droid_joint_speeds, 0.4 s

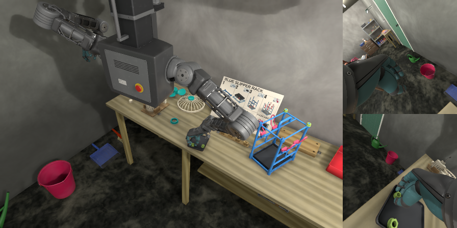R joints -19 65 -43 116 -104 39 98, 157 -226 21, 0 0 -100, -20 98 0, 17, tips 15 30 125, 24 63 126, 7 62 125, -10 41 66. L joints 43 144 -54 140 108 -101 166, 113 522 453, -1 1 -100, 95 -30 -1, 26, tips 15 -26 124, 24 -68 126, 6 -67 125, -10 -40 66. Torso joints 516. Base. Camera -733 -682 1078, 64 44 -63, 55 -84 -3

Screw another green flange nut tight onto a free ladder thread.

[0.00, 0.00, 0.00, 0.00, 0.00, 0.00, 0.00, 1.00, 0.000, 0.020, -0.007, -0.002, -0.011, -0.004, 0.000, -0.008, -0.004, 0.000, 0.000, -0.009, 0.00, 0.00, 0.00, 0.00, 0.00, 0.00, 0.00, 0.72, 0.000, 0.000, 0.000, 0.000, 0.000, 0.000, 0.000, 0.000, 0.000, 0.000, 0.000, 0.000, 0.000, 0.000, 0.000, 0.000]
